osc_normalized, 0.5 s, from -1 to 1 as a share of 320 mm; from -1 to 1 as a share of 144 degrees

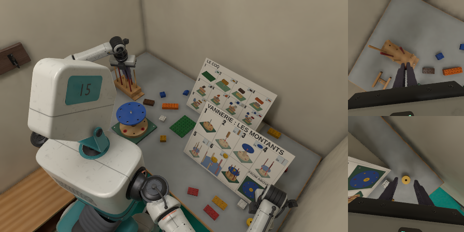R 198 -590 827, 0 0 -100, -95 -32 0, 56. L 611 263 936, 24 10 -97, 36 -93 0, 6. Base. Camera -184 -427 1812, 57 28 -77, 45 -89 0

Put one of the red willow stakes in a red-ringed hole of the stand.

[0.000, 0.000, 0.000, 0.000, 0.000, 0.000, 0.12, -0.062, -0.065, 0.281, 0.002, 0.000, -0.043, 0.99, 0.000, 0.000, 0.000]
